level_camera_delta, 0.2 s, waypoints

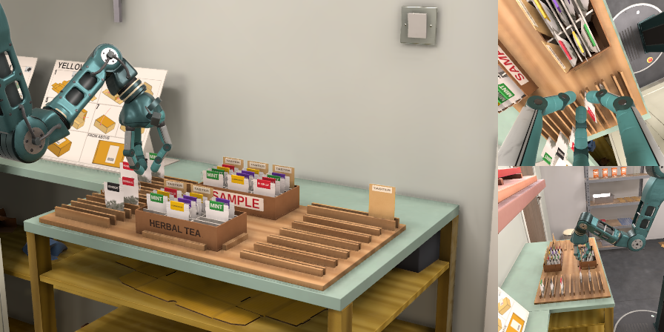R -232 484 1755, 4 100 -1, -100 4 6, 20, tips 0 -18 152, 16 9 152, -15 9 152. Base. Camera 614, 0 27 96, 100 1 0

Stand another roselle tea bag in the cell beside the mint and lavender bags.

R482497550500501501500t500501500i500500500m500500500 B500500500
